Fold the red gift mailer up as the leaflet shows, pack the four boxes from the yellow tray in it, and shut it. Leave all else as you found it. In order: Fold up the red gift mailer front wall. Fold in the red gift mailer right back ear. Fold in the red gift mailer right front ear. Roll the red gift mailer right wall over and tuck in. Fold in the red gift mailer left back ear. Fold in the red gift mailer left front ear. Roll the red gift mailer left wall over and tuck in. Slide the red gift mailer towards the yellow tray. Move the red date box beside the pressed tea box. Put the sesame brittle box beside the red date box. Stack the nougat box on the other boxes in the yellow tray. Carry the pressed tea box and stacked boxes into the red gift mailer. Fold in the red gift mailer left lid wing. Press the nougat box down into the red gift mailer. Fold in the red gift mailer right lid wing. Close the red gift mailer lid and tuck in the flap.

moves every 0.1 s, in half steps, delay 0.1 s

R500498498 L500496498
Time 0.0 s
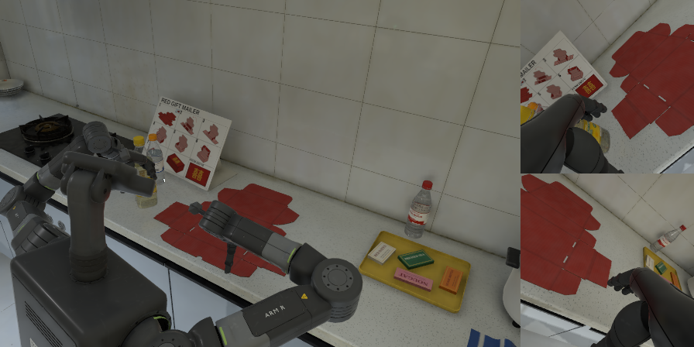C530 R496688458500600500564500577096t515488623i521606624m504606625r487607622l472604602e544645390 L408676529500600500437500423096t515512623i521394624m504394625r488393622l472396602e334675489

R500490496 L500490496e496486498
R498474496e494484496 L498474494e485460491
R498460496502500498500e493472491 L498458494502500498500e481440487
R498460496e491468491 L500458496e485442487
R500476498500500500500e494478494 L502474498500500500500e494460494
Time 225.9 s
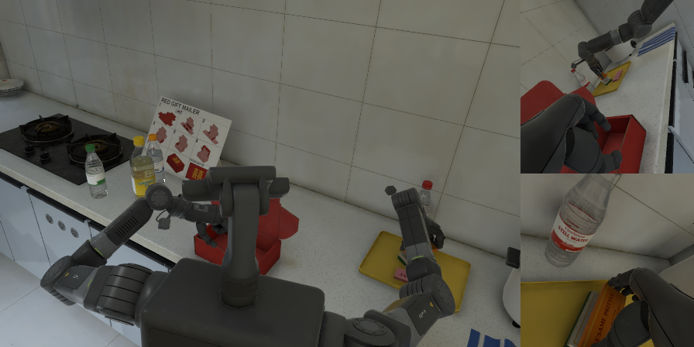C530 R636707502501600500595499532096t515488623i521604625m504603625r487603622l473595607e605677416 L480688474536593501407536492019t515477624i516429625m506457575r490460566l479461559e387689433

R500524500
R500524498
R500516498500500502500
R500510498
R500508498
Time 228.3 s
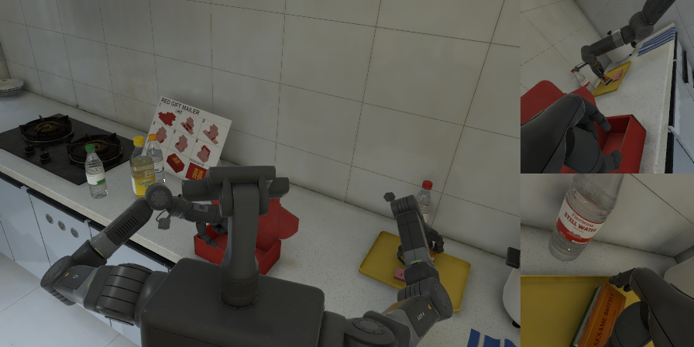C530 R636713502500600500594500533096t516482620i521610622m504613622r487613619l473607601e604679416 L480688474536593501407536492019t515477624i516429625m506457575r490460566l479461559e387690433

Rt499499500
hold
R500492498
R500486498
R500478498
R498474498e506486502
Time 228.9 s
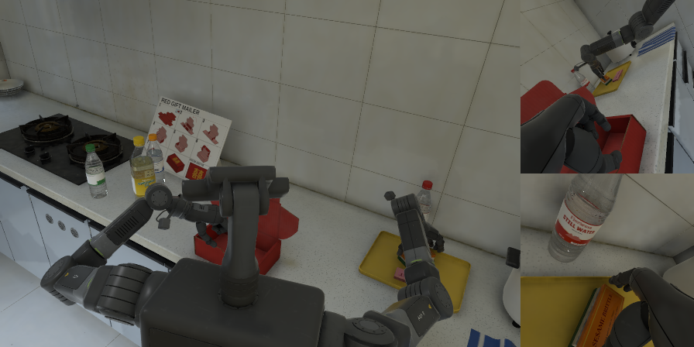C530 R636712502500600500594500533096t515481620i521610622m504613622r487613619l473606601e604679416 L480688474536593501407536492019t515477624i516429625m506457575r490460566l479461559e387690433

R500466498e508480503
R500462498
R500472498
hold
hold
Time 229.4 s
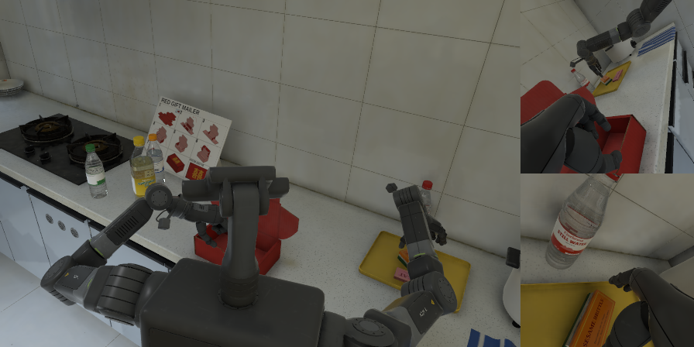C530 R636705502500600500594500533096t515481620i521610622m504613622r487613619l473606601e606675416 L480688474536593501407536492019t515477624i516429625m506457575r490460566l479461559e387690433

R500498498
hold
hold
hold
R502498496
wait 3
R495498486500490500500t500506503i500491503m500494503r500493503l499495503
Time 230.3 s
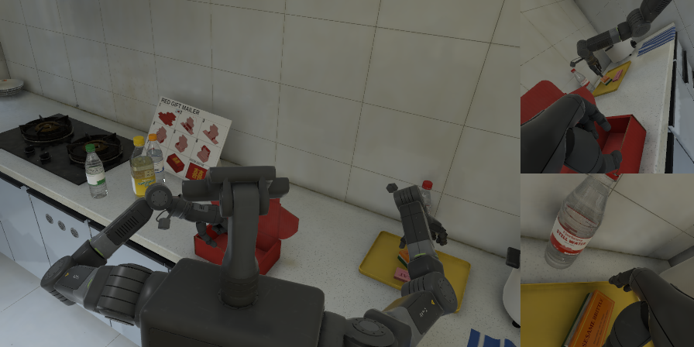C530 R636705502500600500594500533096t515481620i521610622m504613622r487613619l473606601e606675416 L480688474536593501407536492019t515477624i516429625m506457575r490460566l479461559e387690433

R490498473500480500500t500512505i500485503m500489504r500487503l500490505
R488498467500474500500t500512504i500487502m500488503r500487502l500490505
R488498469500474500500t500511502i500491499m500489501r500489500l500490504
R490500471500474500500t500507500i500491499m500488500r500489500l499494502
R490500471500474500500i500489500m500488500r500488500l499495501
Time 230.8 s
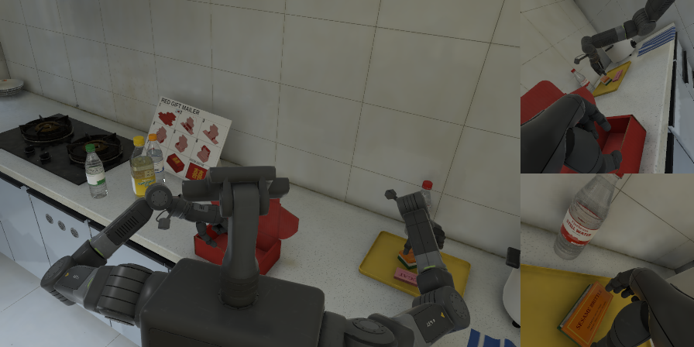C530 R634705496500600500588500548087t515495625i521593626m504599625r487598621l473591608e612679408 L480688474536593501407536492019t515477624i516429625m506457575r490460566l479461559e387690433

R490498469500476500500t500506500i500494500m500488500r500488500l500499499
R488498469500476500500t500511500i500496500m500495500r500495500l500501499
R488498469500474502500t500512500m500495500r500496500l499503498
R488498469500474502500t500505501i500496500m500498500l499502498
R490498471500476500500t500517499i500490499m500492499
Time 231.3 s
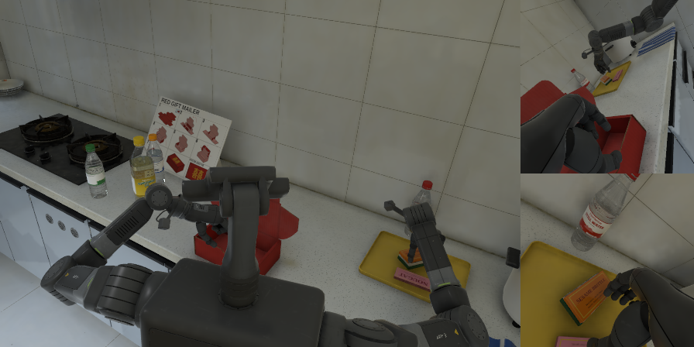C530 R631705489500600500574500567062t515507624i521583625m504585625r487584621l474583611e618682397 L480688474536593501407536492019t515477624i516429625m506457575r490460566l479461559e387690433

R490500469500476500500t500502500i500499500m500499500l499502498
R490498469500474500500t500514498i500496500m500496499l500501499
R488500469500474502500t500494500i500506500m500502500
R488500471500476502500i500504500
R490498471500478500500
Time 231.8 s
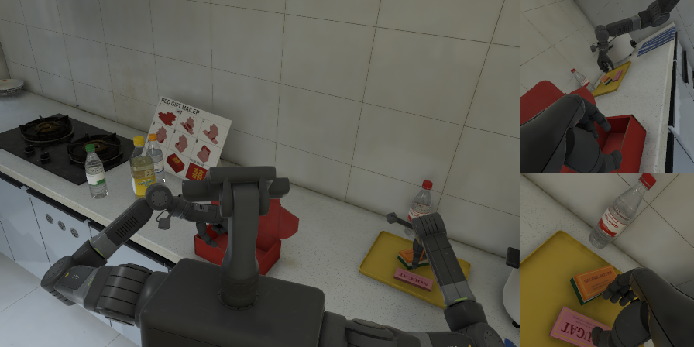C530 R628706480500600500555500584048t515517624i521579625m504581625r487583621l473585609e623683384 L480688474536593501407536492019t515477624i516429625m506457575r490460566l479461559e388690433

R493498481500484500500
R497498492
hold
hold
R500514498500502500500
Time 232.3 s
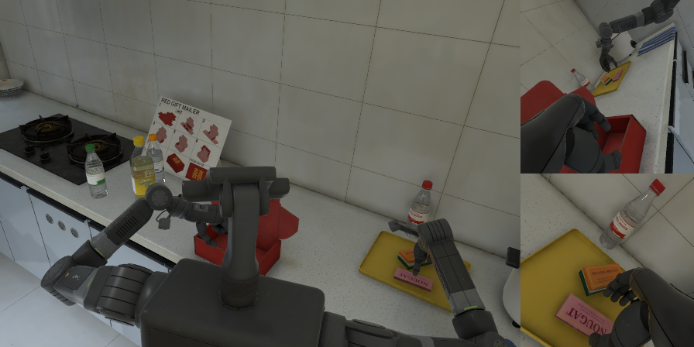C530 R627706477500600500547500588055t515511624i521582625m504582625r487583621l473585609e624682381 L480688474536593501407536492019t515477624i516429625m506457575r490460566l479461559e388690433

R500530498500504500500
R502538498500504500500
R502534500500504500500
R500530498
R498524498e501502492
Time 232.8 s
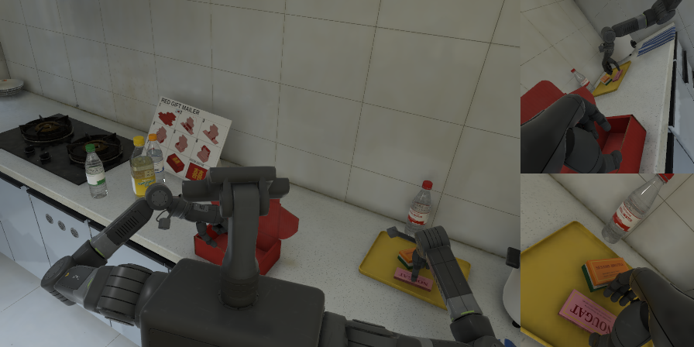C530 R628714477500600500549500587055t515511624i521582625m504582625r487583621l473585609e623685380 L480688474536593501407536492019t515477624i516429625m506457575r490460566l479461559e388690433

R498518498
R500514498
R498512498
R498510498
hold
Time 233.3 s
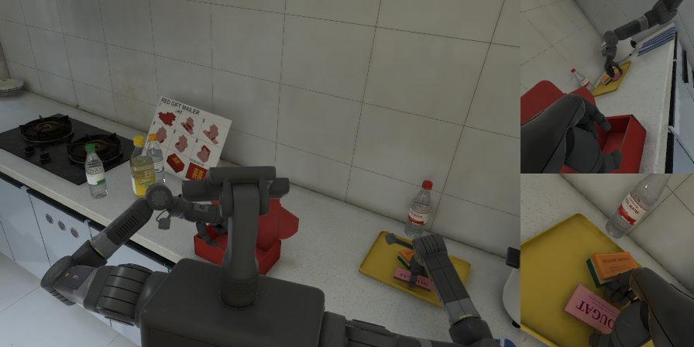C530 R628718477500600500549500587055t515511624i521582625m504582625r487583621l473585609e623686379 L480688474536593501407536492019t515477624i516429625m506457575r490460566l479461559e388690433

hold
Rt500503500i500497500m500498500r500497500l500496500
Rt500506500i500495500m500495500r500495500l500494500
Rr500495500l500494500
Rt500505500i500495500m500495500r500495500l500494500
Rt500504500i500495500m500496500r500495500l500494500
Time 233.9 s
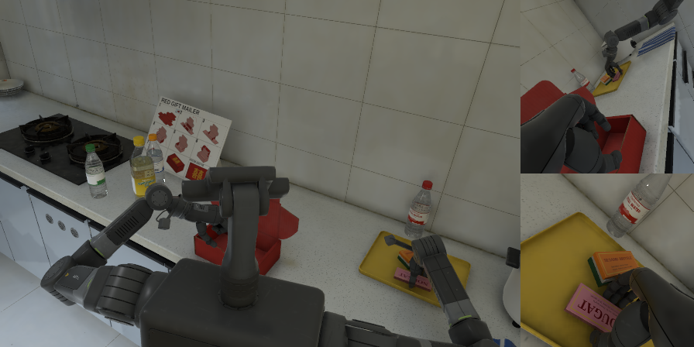C530 R627719477500600500549500587047t515516624i521578625m504577625r487578621l473578609e623686379 L480688474536593501407536492019t515477624i516429625m506457575r490460566l479461559e388690433

Rt500504500m500496500r500495500l500494500
Rt500499500i500496500m500496500r500495500l500495500
Rt500501500i501500500m500501500r501500500l500499500
R500500498t500511499i500496500m500499500r500499500
Rt501521496i500493499m500497499r500498500
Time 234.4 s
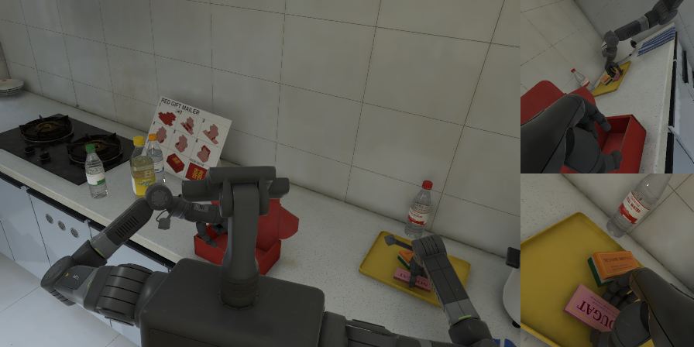C530 R627719477500600500549500587043t516516625i521574625m504574625r488573622l473571609e623686379 L480688474536593501407536492019t515477624i516429625m506457575r490460566l479461559e388690433

Rt501525495i500489498m500494499r500497499
Rm500494498r500496499
Rt501523494i500486497m500492498l500498500
hold
R500498500
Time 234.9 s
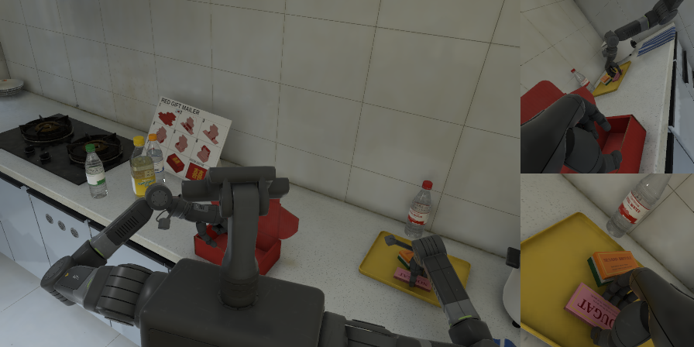C530 R628719477500600500549500587039t516519624i521574625m504574625r487574622l473571609e623686379 L480688474536593501407536492019t515477624i516429625m506457575r490460566l479461559e388690433

R500490500
R498476498
R498456498
R500444498
R502444504500494500500
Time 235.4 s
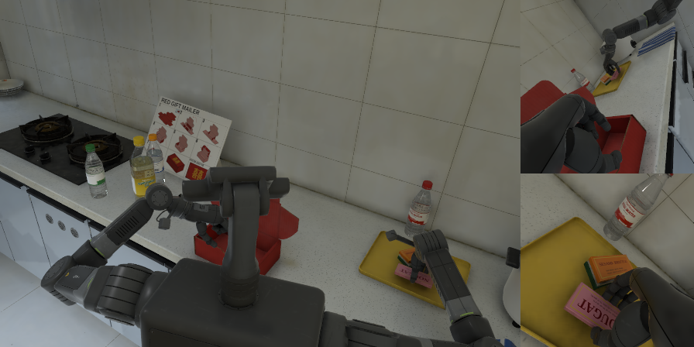C530 R628714477500600500549500587039t516519624i521574625m504574625r487573622l473570609e624685379 L480688474536593501407536492019t515477624i516429625m506457575r490460566l479461559e388690433

R503452512500486500500t499523494
R508468521500476500500
R512482527500468500500
R514492529500464500500
R512494531502464500500
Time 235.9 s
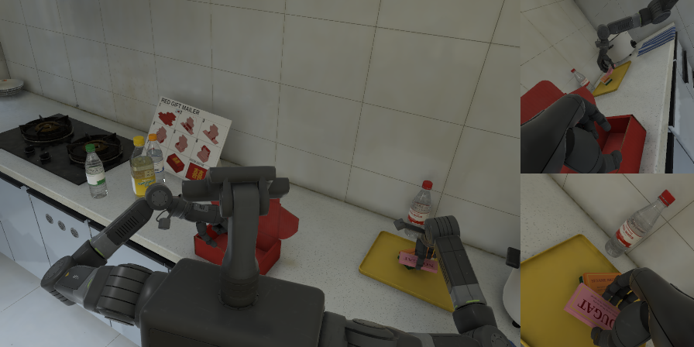C530 R630705482500600499532501595039t516519624i521574625m504574625r487573622l473570609e624681384 L480688474536593501407536492019t515477624i516429625m506457575r490460566l479461559e388690433

R512496531502464500500
R512496531502464500500
R512496531500464500500
R514496531500464500500
R514496531500464500500
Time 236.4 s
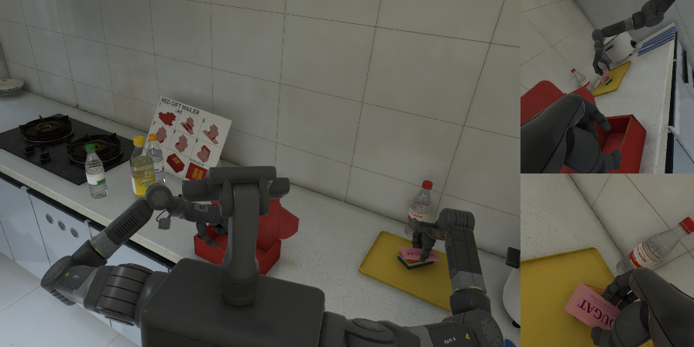C530 R634705492499600500496500600039t516519624i521574625m503574625r487573622l473570609e620677396 L480688474536593501407536492019t515477624i516429625m506457575r490460566l479461559e388690433

R514496531500464500500
R514496531502464498500
R512496529502466498500
R505496516500480498500
hold
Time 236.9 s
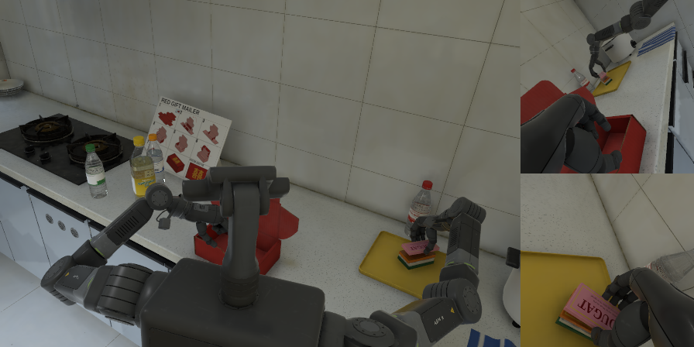C530 R637705500499600500467500595039t516519624i521574625m503574625r487573622l473570609e614669410 L480688475536593501407536492019t515477624i516429625m506457575r490460566l479461559e387690433

hold
hold
R500514498502498500500
R498528498
R498528498
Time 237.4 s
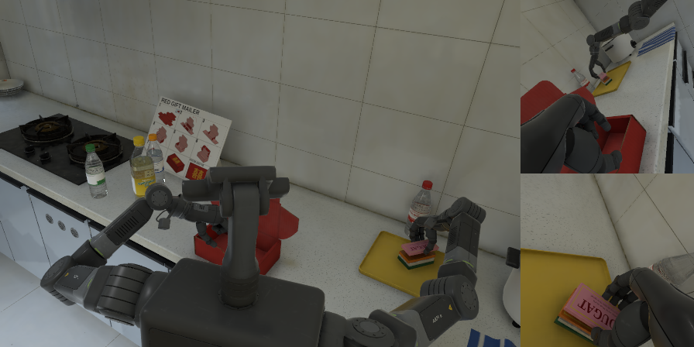C530 R637708500500600500466500594039t516519624i521574625m503574625r487573622l473570609e613670410 L480688474536593501407536492019t515477624i516429625m506457575r490460566l479461559e387690433

R498516498
R498506498
hold
hold
R500498498500498500500t499518497i499490498m501494499r501497499
Rt500506499i500496499m500498499r500499500
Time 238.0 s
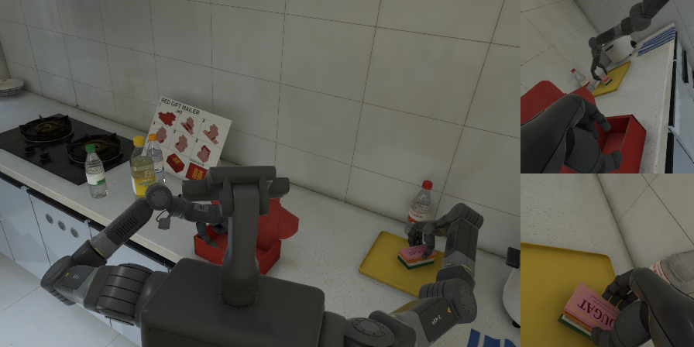C530 R637710500500600500466500594039t516519624i521574625m503574625r487573622l473570609e613672410 L480688474536593501407536492019t515477624i516429625m506457575r490460566l479461559e387690433

Rt500499500i500501500m500501500r500501500l500501500
Rt500499500i500502500m500502500r500502500l500502500
Rt500499500i500502500m500502500r500502500l500503500
Rt500498500i500502500m500503500r500503500l500503500
Rt500495500i500505500m500505500r500506500l500507500
Rt499490500i500510500m500510500r500511500l500516500
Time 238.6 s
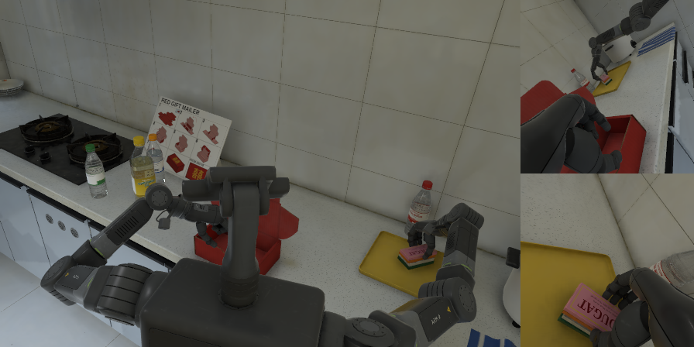C530 R637710500500600500466500594046t516516624i521577625m504577625r487577622l473574609e613671410 L480688474536593501407536492019t515477624i516429625m506457575r490460566l479461559e387690433

Rt499490500i500511500m500511500r500512500
Rr500508500l501508500
hold
Rl500501500
Rl500502499
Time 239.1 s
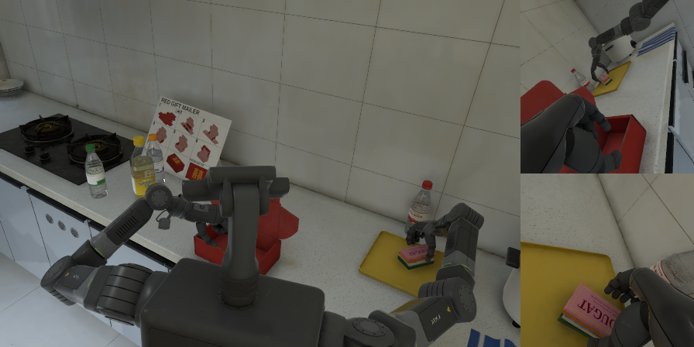C530 R637710500500600500466500594069t515505624i521588625m504589625r487589622l473589609e613671410 L480688474536593501407536492019t515477624i516429625m506457575r490460566l479461559e387690433

hold
hold
Rl500500501
Rl500499501
R498500500l499500500
R498504500
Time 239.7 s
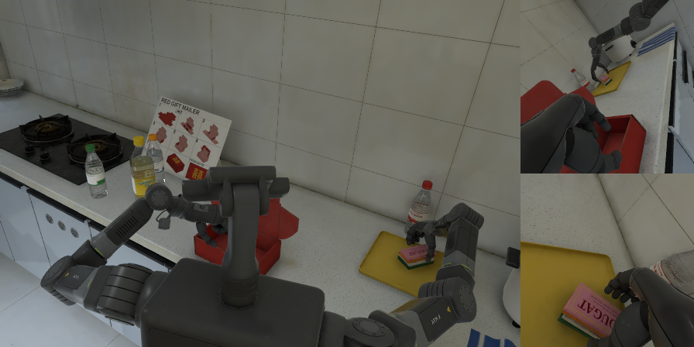C530 R637711500500600500466500594069t515505624i521588625m504589625r487589622l473590609e613671410 L480688474536593501407536492019t515477624i516429625m506457575r490460566l479461559e387690433

R498510500l500501500
R498516498
R498518498
R498520498
R498520498
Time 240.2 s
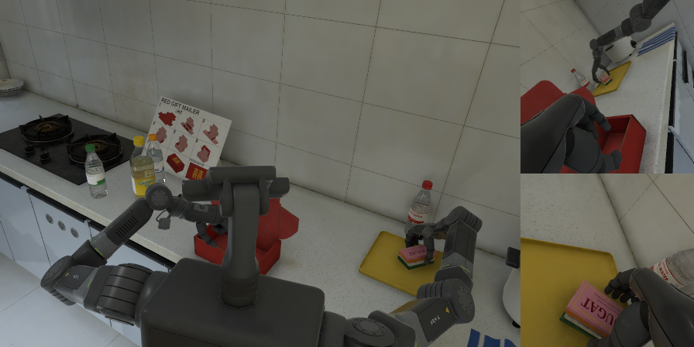C530 R636714500500600500466500594069t515505624i521588625m504589625r487589622l472591609e612673410 L480688474536593501407536492019t515477624i516429625m506457575r490460566l479461559e387690433

R500518498
R500512498
R498510498
R498506498
hold
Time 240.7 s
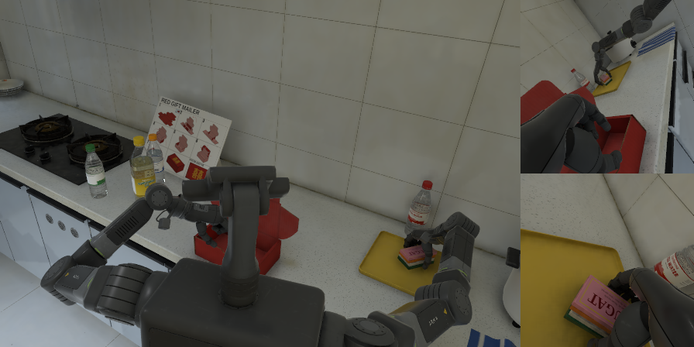C530 R636719500500600500466500594069t515505624i521588625m504589625r487589622l472591609e611675410 L480688474536593501407536492019t515477624i516429625m506457575r490460566l479461559e387690433

hold
Rt500503500i500497500m500497500r500497500l500496501
Rt500505500i500495500m500495500r500495500l500494501
Ri500495500r500495500l500495500
Rt500504500i500495500m500495500r500495500l500496500
R500498498t500504500i500495500m500495500r500495500l500496500
Rt500504500i500495500m500495500r500495500l500496500
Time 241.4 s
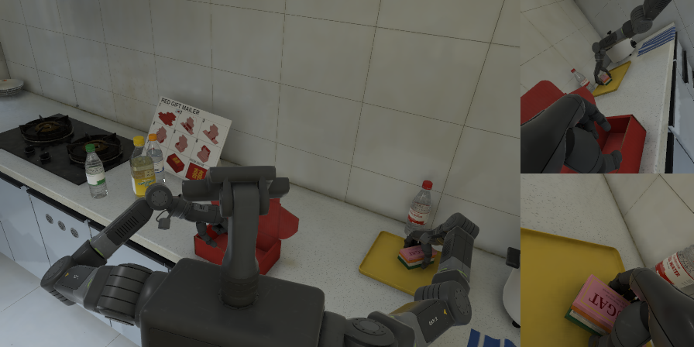C530 R636719500500600500466500594059t515509624i521583625m504584625r487584622l473584609e611675410 L480688474536593501407536492019t515477624i516429625m506457575r490460566l479461559e387690433

Rt500499500i500499500m500495500r500495500l500496500
Rt500504500i500498500m500499500r500499500l500497500
Rt501514499i500494500m500499500r500499500
Rt501523497i500490499m500497499r501498500
Rt501525496i500488498m500495499
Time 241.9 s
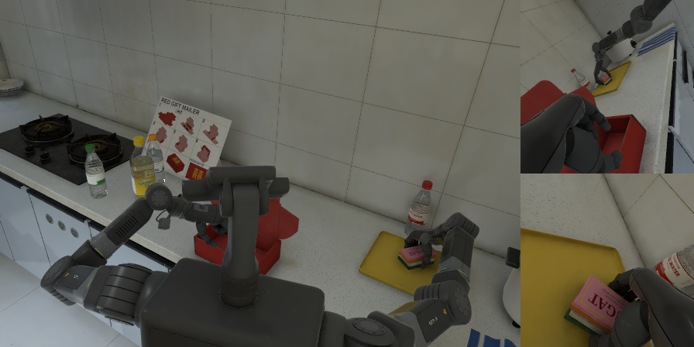C530 R636719500500600500466500594054t515511624i521580626m504581625r487580622l473578609e611674410 L480688474536593501407536492019t515477624i516429625m506457575r490460566l479461559e387690433

Rt501524496i500486498m501492499r500496499l500498500
Rt500524496l500497500
hold
R498496498l500499500
R498488498
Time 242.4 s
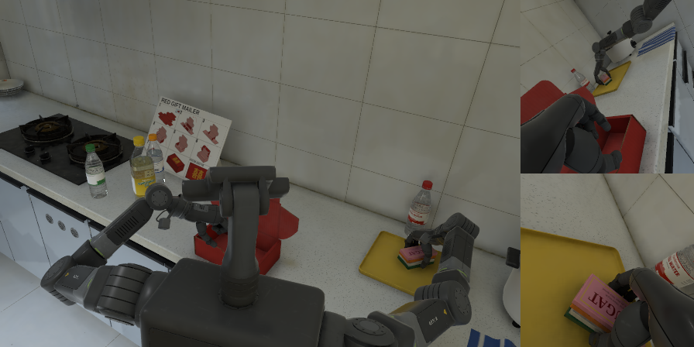C530 R636719500500600500466500594052t516512624i521580625m504580625r487580621l472577609e611674410 L480688474536593501407536492019t515477624i516429625m506457575r490460566l479461559e387690433

R500474498
R500456498
R496442498500500498500
R485428491500504498500
R469422484500508500500e526496468
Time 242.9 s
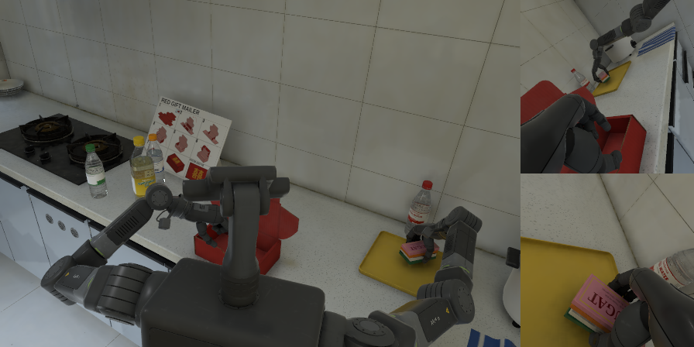C530 R636710500500600500466500594052t516512624i521580625m504580625r487580621l472577609e614672409 L480688474536593501407536492019t515477624i516429625m506457575r490460566l479461559e387690433

R448432470500514500500
R429448461500520500500
R413460451500524502500
R408468449500526502500
R406474449500526502500
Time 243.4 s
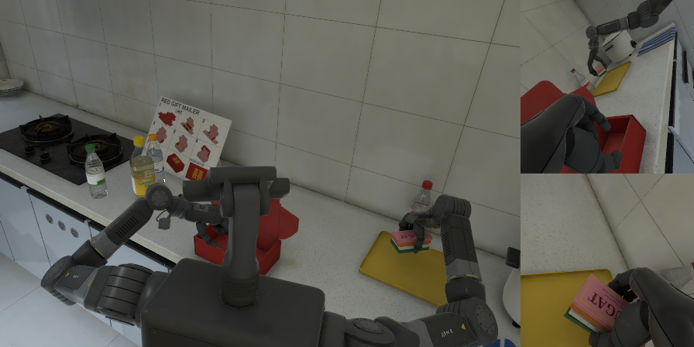C530 R622697492501600500480500598052t516512624i521580625m504580625r487580621l472577609e620676397 L480688474536593501407536492019t515477624i516429625m506457575r490460566l479461559e387690433

R406480449500526502500
R406484449500526500500
R406488449498526500500
R404488449498528502500
R404490449500528502500
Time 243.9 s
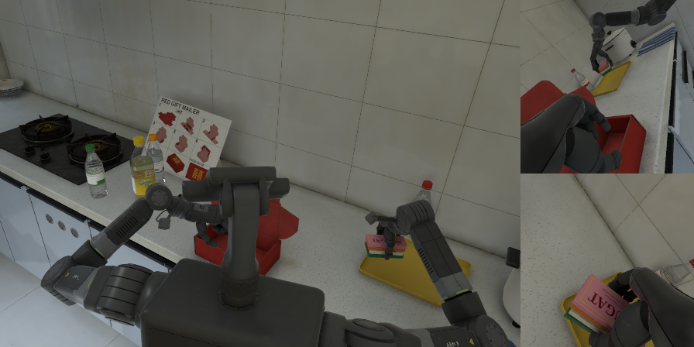C530 R597693478501600500503500600052t516512624i521580625m504580625r487580621l472577609e623679389 L480688474536593501407536492019t515477624i516429625m506457575r490460566l479461559e388690433

R406492449500526500500t499524495r501497500
R407494451500526500500
R442494470500518500500
R477496486
R498498498498500502500
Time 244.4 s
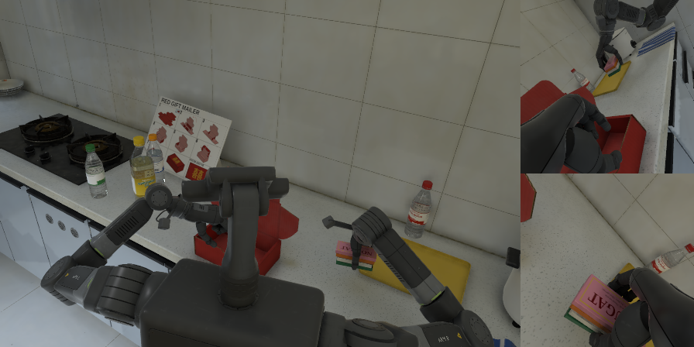C530 R575692467501600501526499597052t515512624i521580625m504580625r488580622l472577609e618683395 L480688474536593501407536492019t515477624i516429625m506457575r490460566l479461559e388690433

hold
R500496498
hold
hold
hold
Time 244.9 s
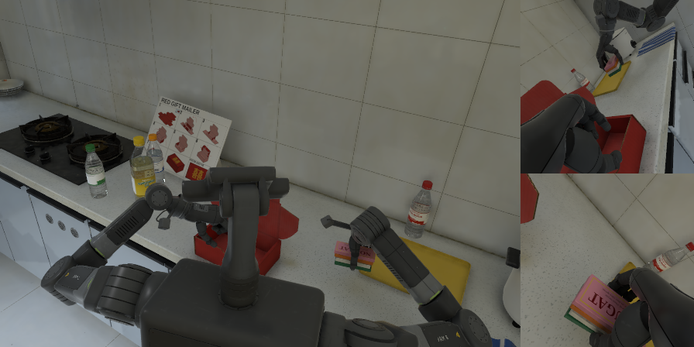C530 R575692466500600500526500597052t515512624i521580625m504580625r488580622l472577609e618683396 L480688474536593501407536492019t515477624i516429625m506457575r490460566l479461559e388690433

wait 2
B500502499
B500503498
B499504498
B499506498
B499507497
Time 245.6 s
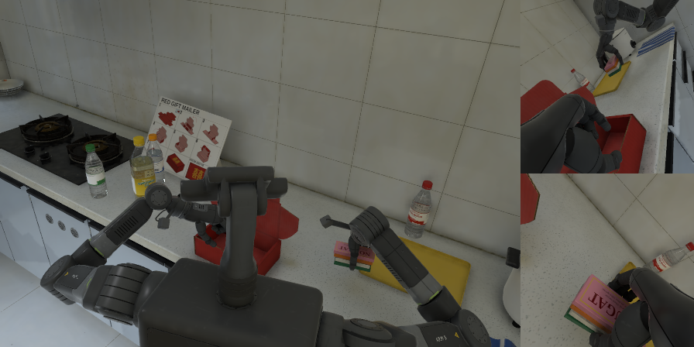C530 R574692466500600500526500597052t515512624i521580625m504580625r488580622l472577609e617683396 L480688475536593501407536493019t515477624i516429625m506457575r490460566l479461559e387690434

B499508496
B499509495
Rt500524496m500492498l501499500 B499509495
B499509495
B498510495
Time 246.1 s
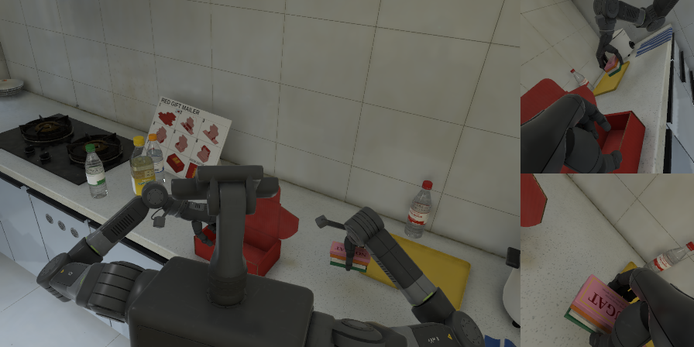C530 R571692466500600500528500596052t515512624i521580625m504580625r488580622l473576609e612683394 L476688476536593500407536494019t515477624i516429625m506457575r490460566l479461559e383690437

B498511495
B499510495
B499510494
B499510495
B499509495
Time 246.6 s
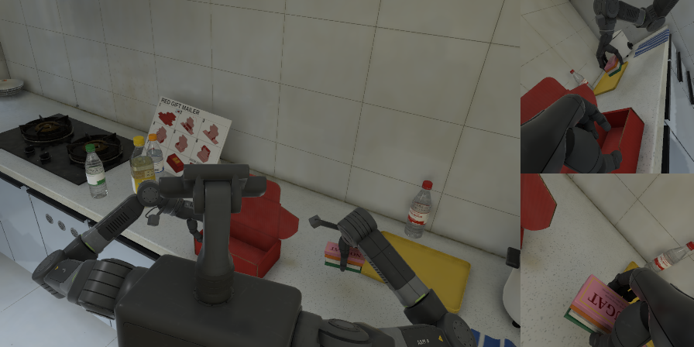C530 R567692465500600500530500595052t515512624i521580625m504580625r488580622l473576609e607683392 L473688477536593500407536496019t515477624i516429625m506457575r490460566l479461559e379690440

B499508496
B498507496
B499507497
B499506497
B499504498
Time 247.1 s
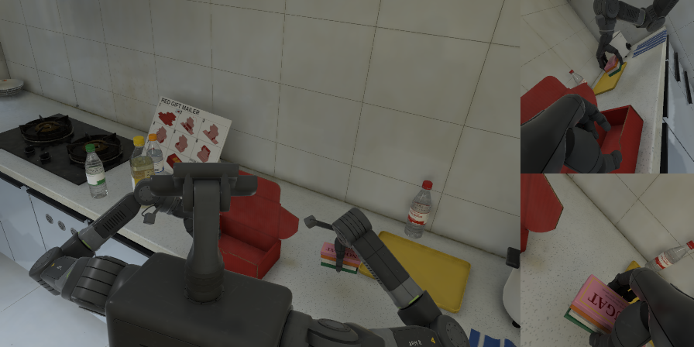C530 R565692464500600500531500595052t515512624i521580625m504580625r488580622l473576609e604683391 L471688477536593499407536497019t515477624i516429625m506457575r490460566l479461559e376690442

B500502498
hold
B500501500
hold
hold
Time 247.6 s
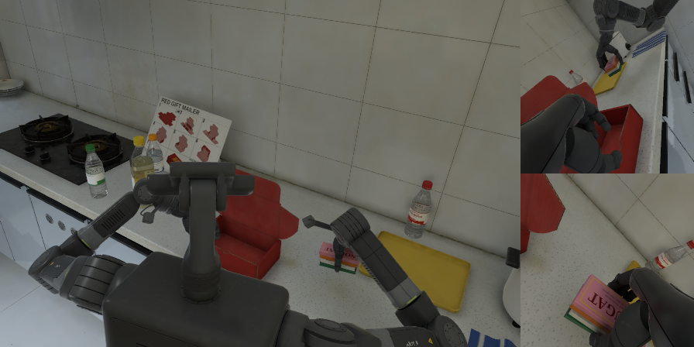C530 R564692464500600500532500595052t515512624i521580625m504580625r488580622l473576609e603683391 L470688478536593499407536498019t515477624i516429625m506457575r490460566l479461559e375690442

B500501499
hold
B500502499
B499503499
B499503498
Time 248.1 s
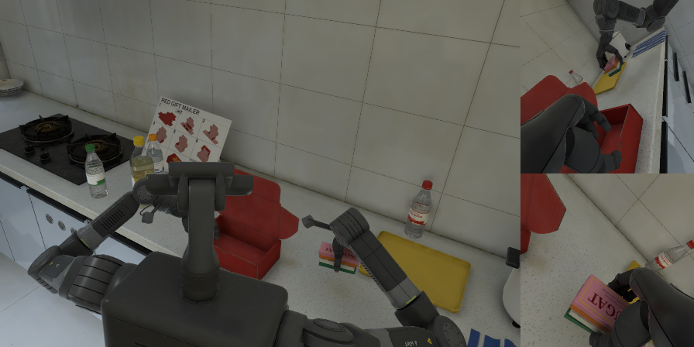C530 R564692464500600500532500595052t515512624i521580625m504580625r488580622l473576609e602683391 L470688478536593499407536498019t515477624i516429625m506457575r490460566l479461559e374690443

B500503498
B500503499
B499504499
B499504498
B500504497
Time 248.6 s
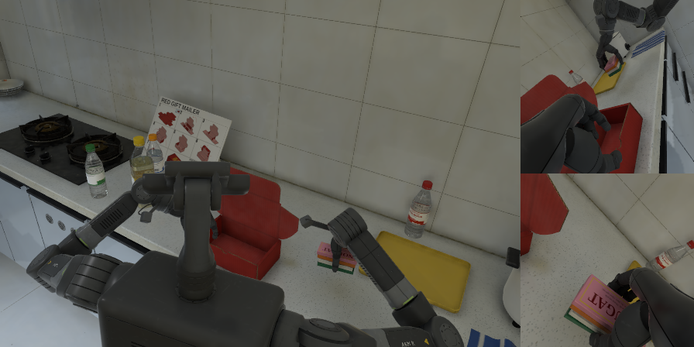C530 R562692464500600500532500595052t515512624i521580625m504580625r488580622l473576609e601683390 L469688478536593499407536498019t515477624i516429625m506457575r490460566l479461559e373690443

B500504498
B499504498
Rt501524496 B499505498
B499505497
B499505497
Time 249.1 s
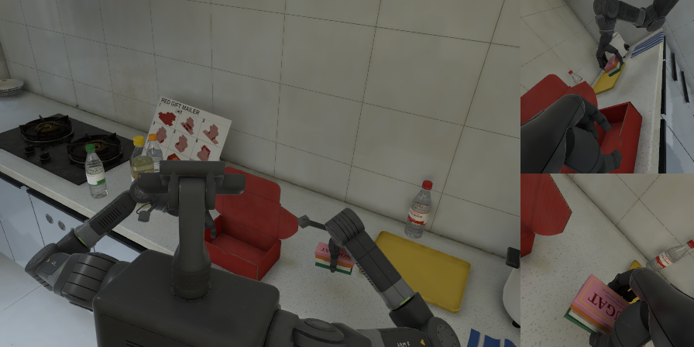C530 R561692463500600500533500594052t515512624i521580625m504580625r488580622l473576609e599683390 L467688479536593498407536499019t515477624i516429625m506457575r490460566l479461559e372690445

B499505497
B500505497
B500505497
B499506498
B499506498
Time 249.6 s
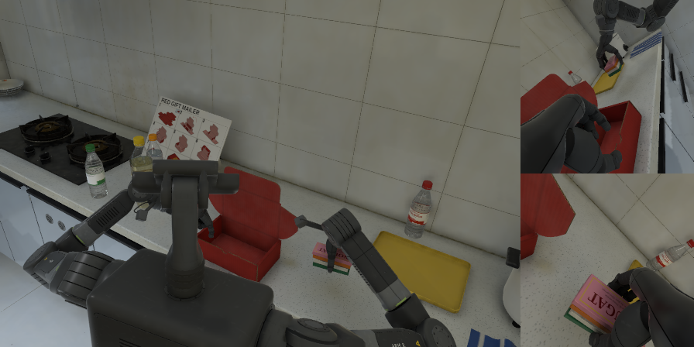C530 R559692463500600500534500594052t516512624i521580625m504580625r488580622l473576609e595683389 L466688480536593498407536500019t515477624i516429625m506457575r490460566l479461559e369690447

B499505497
B499505497
B499505497
B500505497
B500505498
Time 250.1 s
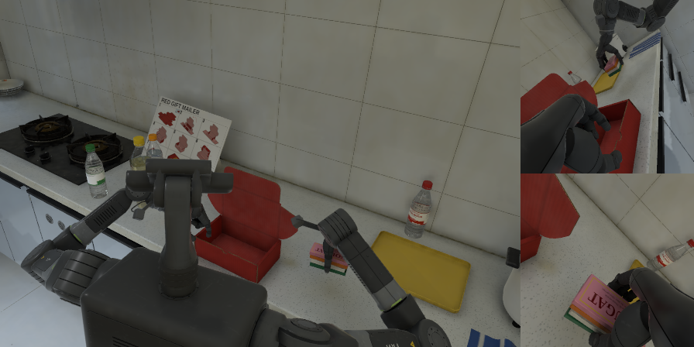C530 R557692463500600500535500594052t516512624i521580625m504580625r488580622l473576609e593683388 L464688480536593498407536501019t515477624i516429625m506457575r490460566l479461559e368690449

B499505498
B499505497
B499505497
B499504498
B500504498
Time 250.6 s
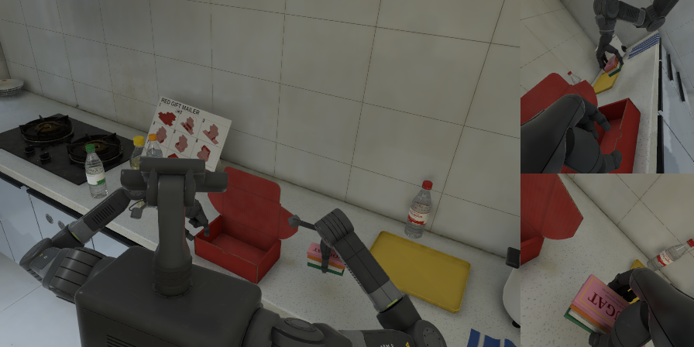C530 R555692462500600500536500593052t516512624i521580625m504580625r488580622l473576609e591683388 L462688481536593497407536502019t515477624i516429625m506457575r490460566l479461559e366690450

B500504498
B499504498
B499503499
B500503499
Rl499500500
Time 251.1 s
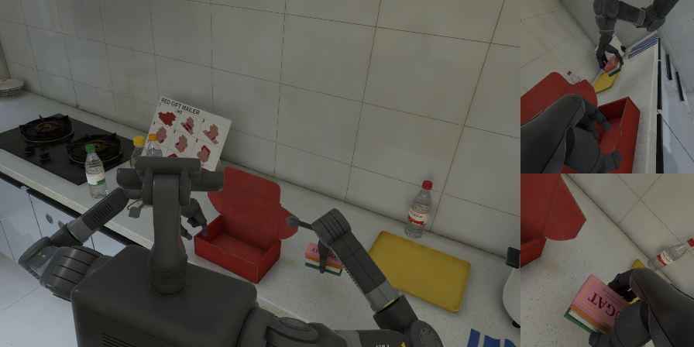C530 R554692462500600500537500593052t516512624i521580625m504580625r488580622l473576609e589683387 L461688481536593497407536503019t515477624i516429625m506457575r490460566l479461559e364690451

B500502499
B500502499
hold
B499501499
hold
